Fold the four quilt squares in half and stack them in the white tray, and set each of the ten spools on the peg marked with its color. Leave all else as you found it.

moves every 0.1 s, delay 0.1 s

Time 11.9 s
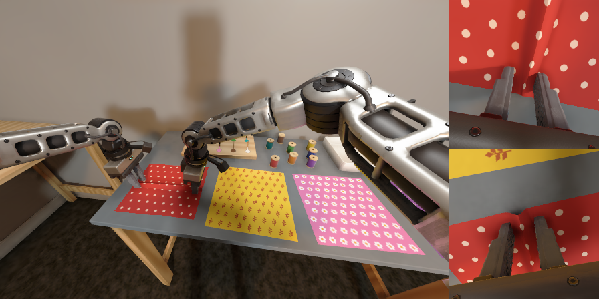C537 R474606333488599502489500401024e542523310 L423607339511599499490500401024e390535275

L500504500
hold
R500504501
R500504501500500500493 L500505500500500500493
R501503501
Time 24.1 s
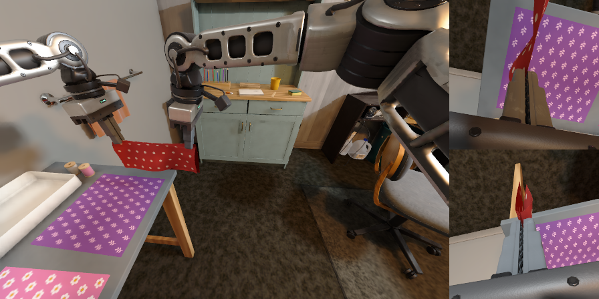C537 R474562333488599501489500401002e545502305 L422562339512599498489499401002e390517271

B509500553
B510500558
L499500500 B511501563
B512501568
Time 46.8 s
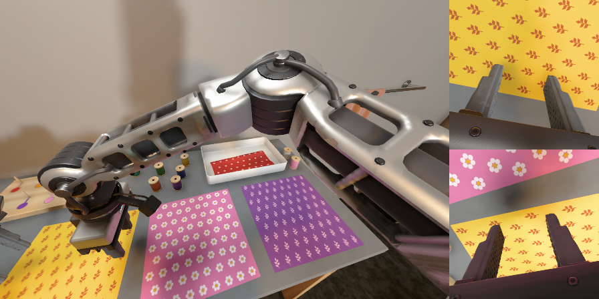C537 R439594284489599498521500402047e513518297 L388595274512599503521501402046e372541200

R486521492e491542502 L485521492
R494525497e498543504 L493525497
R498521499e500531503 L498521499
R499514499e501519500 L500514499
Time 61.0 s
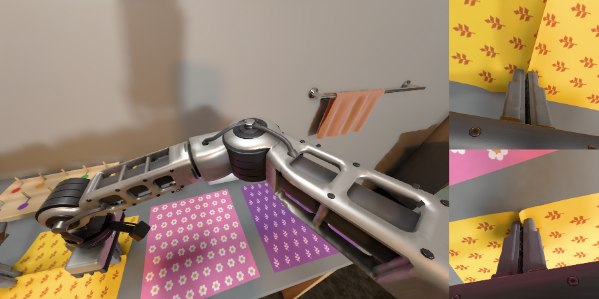C537 R434607282489599498521500402002e509537298 L384607271512599503521500402002e372541199

hold
hold
hold
hold
L500503500
hold
L500504500
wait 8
Re503514501
R500501500 L500502500
R500499501 L500499500
R500493501500500500500 L500494499
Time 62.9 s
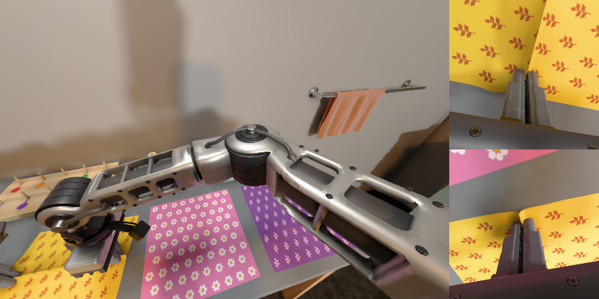C537 R434606282489599498521500402002e510540298 L384606271512599502521500402002e372541199

R500485500 L500486499
R500480500 L500480500
R500477501 L500477500
R500475500 L500475500
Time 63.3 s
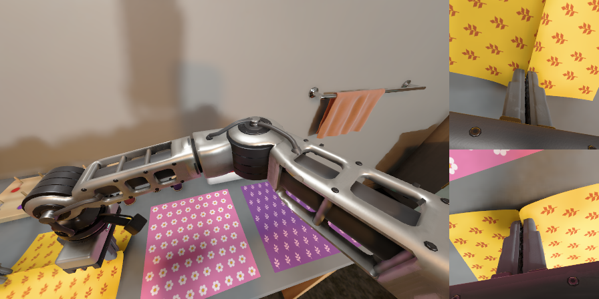C537 R434597282488599498521500402002e511536298 L384597271512599503521500402002e373541198

R501474500 L500474500
R501475501 L501474501
R502475502499500500500 L502475501
R503475503 L503476502
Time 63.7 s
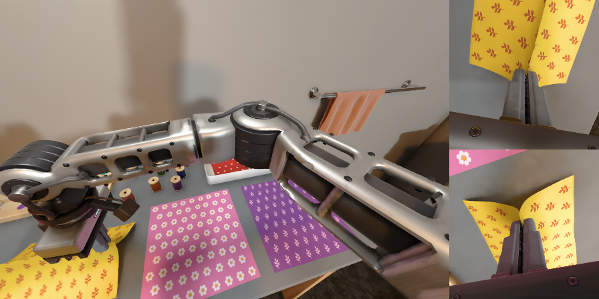C537 R435587282488599497521500402002e512530299 L384587271512599503521500402002e372540198

R505476504 L504476504
R506477506 L506477506
R508478508 L508477507
R509478508 L509477508
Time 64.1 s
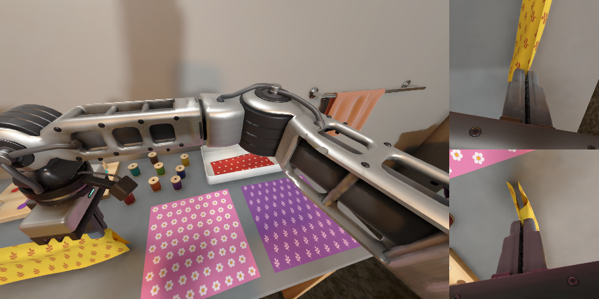C537 R438575285488599497521499402002e515525300 L387575274512599503521500402002e371539203

R510478508 L510478509
R510479509 L510480509
R509481508500500500500 L508482507
R507485506 L506485506500500499500
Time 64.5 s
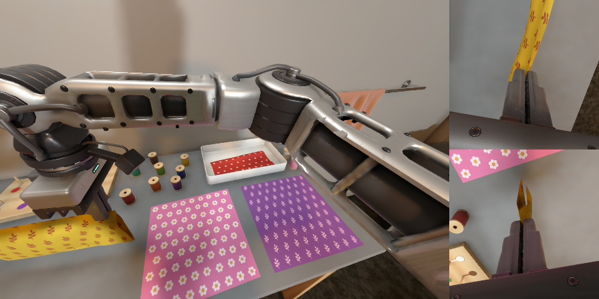C537 R442567288488599497521499402002e519521302 L391567277512599502521500402002e369536209

R504491503 L504490504
R502495502 L503495502
L501498501
hold
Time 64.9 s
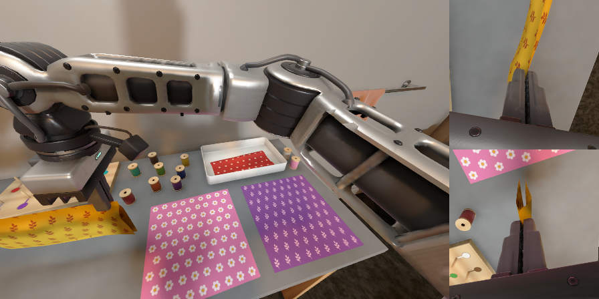C537 R443564289488599497521499402002e520519302 L392564278513599503521500402002e369535211

hold
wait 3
R503500502 L503500502
R508499506501500500500 L508500505
R515499511 L515499510501500501500
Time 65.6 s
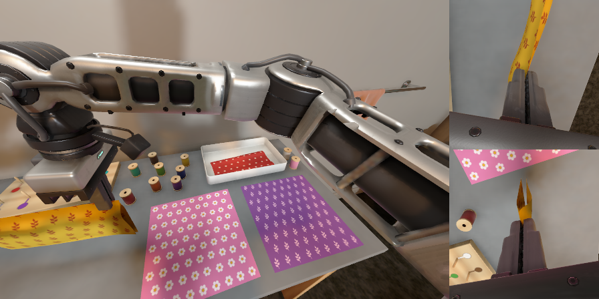C537 R444564291488599498521500402002e522519303 L394564279513599502521500402002e369535213

R521498515501500500500 L521498514502499501500
R526498519502499501500 L526498518
R529497521502499501500 L529497521502499500500
R531497522502500500500 L531497522e501485527
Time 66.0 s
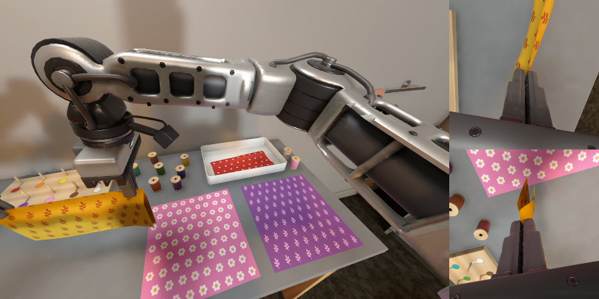C537 R457563300487599500522503403002e533519307 L406563288511599505522503403002e368531222

R531498522502500500500 L531498521503500501500e503483528
R530498522502499500500 L531497521503500501500
R530498522502499500500 L531497521502499500500
R530497523503500500500 L530497522502499500500
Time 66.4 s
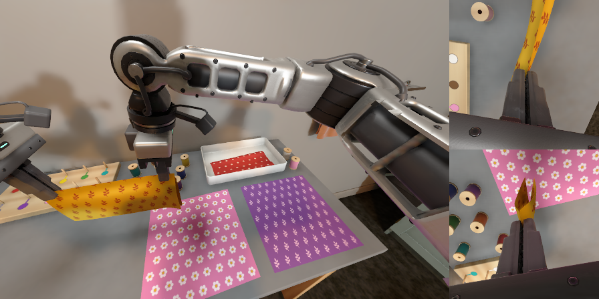C537 R469562308486599503523506403002e547520310 L418562296510599508523506403002e370524236

R530497522503500500500 L530498521503499500500
R530497522502499500500 L530497521503500500500
R531498522502499500500 L531497521503500500500
R531498522502500500500 L531498522502499501500e516486531
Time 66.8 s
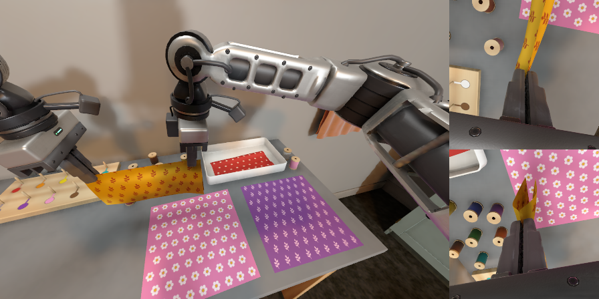C537 R482561318486599507524510403002e561521310 L432561306510599512523509403002e375520250

R530497522503500500500 L530497522502499501500
R529498523503499500500 L530497522503500500500
R529498524502499501500 L529499522503500500500
R528499525502500501500 L528499524503499500500
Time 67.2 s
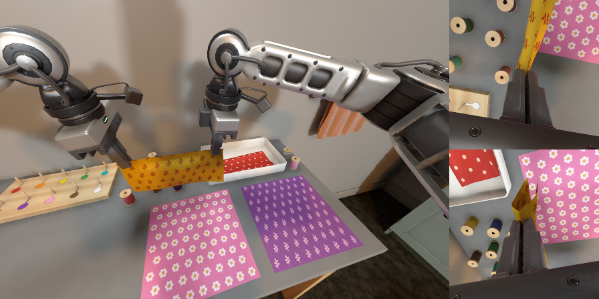C537 R497560329484598510524514404002e572522308 L447560317508598516524513404002e384515263

R527500526503500501500 L527499526503499501500
R526501527504500500500 L526501527503500501500
R525501528504500500500 L525502528503500500500
R525502528503500501500 L524502528504500500500e525495520
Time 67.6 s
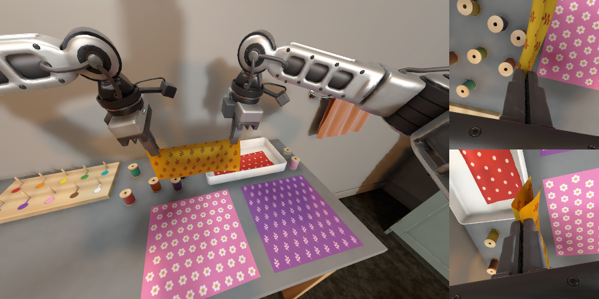C537 R508560341484598515524519405002e581524305 L458561329507598520525517405002e395513275

R525502529503500501500 L525501528504500501500
R525501529503500501500 L525501529504500501500
R525501529504500501500 L524502529504500501500
R524501529504501501500 L524502528
